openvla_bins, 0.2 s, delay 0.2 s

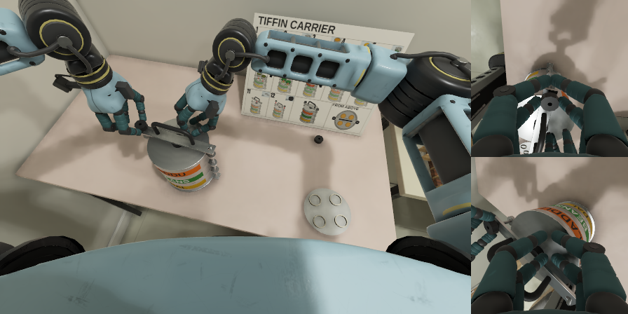R -111 -77 488, -51 50 70, 83 5 56, 4, tips 19 -10 131, 19 10 131, -19 10 131, -19 -10 132. L -245 -79 467, 0 46 89, 10 -89 45, 0, tips 19 8 128, 19 -5 126, -19 -19 131, -19 20 131. Base. Head 0 63. Camera 575, 0 -45 -89

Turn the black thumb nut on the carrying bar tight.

128 128 128 128 128 128 28 128 128 128 128 128 128 128 128 128 128 128 128 133 125 130 128 167 204 36 128 128 128 128 128 128 128 128 128 128 126 129 128 128 128 128 128
